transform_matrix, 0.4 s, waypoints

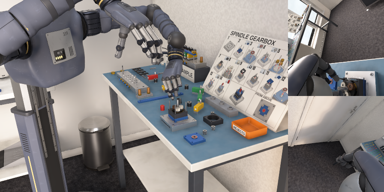R 559 -183 383, 0 0 -100, 100 0 0, 96, tips 15 -12 123, 21 106 124, 4 106 125, -13 107 122, -28 104 102. L 484 195 120, 25 -1 -97, 2 100 0, 9, tips 15 -30 124, 15 -64 125, 6 -44 74, -10 -40 66, -21 -39 59. Base. Camera 939 -806 575, -47 80 -38, 87 49 -5
right matrix: 0.000 1.000 -0.001 0.559 1.000 0.000 0.001 -0.183 0.001 -0.001 -1.000 0.383; gripper: 0.096; thumb: 0.015 -0.012 0.123; index: 0.021 0.106 0.124; middle: 0.004 0.106 0.125; ring: -0.013 0.107 0.122; little: -0.028 0.104 0.102
left matrix: -0.967 0.023 0.254 0.484 0.022 1.000 -0.008 0.195 -0.254 -0.002 -0.967 0.120; gripper: 0.009; thumb: 0.015 -0.030 0.124; index: 0.015 -0.064 0.125; middle: 0.006 -0.044 0.074; ring: -0.010 -0.040 0.066; little: -0.021 -0.039 0.059
base: 0.000 0.000 0.000

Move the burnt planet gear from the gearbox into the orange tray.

right matrix: 0.000 1.000 -0.001 0.559 1.000 0.000 0.000 -0.183 0.000 -0.001 -1.000 0.383
left matrix: -0.967 0.022 0.253 0.483 0.021 1.000 -0.007 0.196 -0.253 -0.002 -0.967 0.078; thumb: 0.015 -0.029 0.124; ring: -0.010 -0.040 0.067
